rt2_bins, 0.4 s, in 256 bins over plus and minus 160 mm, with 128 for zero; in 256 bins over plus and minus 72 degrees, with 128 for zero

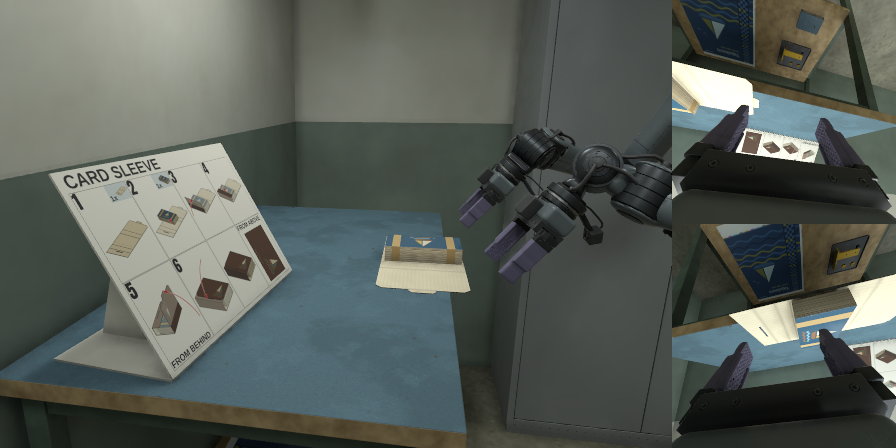R 572 -208 86, 64 -9 -77, 15 99 1, 94. L 574 125 87, 64 0 -77, 0 100 0, 94. Base. Camera 796 917 359, 7 -96 -26, -100 -8 0

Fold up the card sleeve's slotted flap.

0 128 128 128 128 128 128 0 128 128 128 128 128 128 0 127 126 118
